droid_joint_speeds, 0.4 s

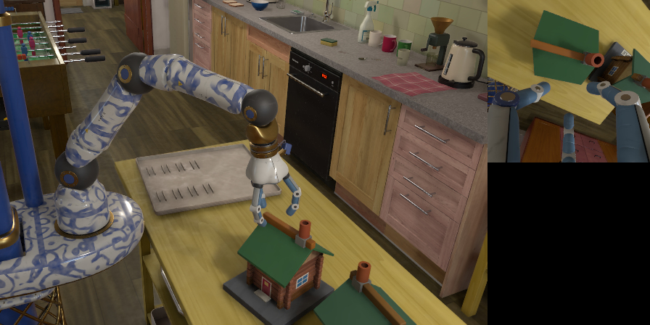R joints 30 29 -29 72 18 75 28, 431 -400 280, 14 -7 -99, 4 -100 8, 65, tips 0 -41 146, 35 20 147, -35 20 147. Torso joints 533. Base. Camera -30 -1207 900, 38 79 -47, 91 -41 4

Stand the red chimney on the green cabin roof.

[-0.01, -0.45, -0.09, 0.59, -0.16, -0.16, -0.17, 0.48, 0.000, 0.000, 0.000, 0.000, 0.000, 0.000, 0.000, 0.000, 0.000, 0.000, 0.000, 0.000, 0.000]
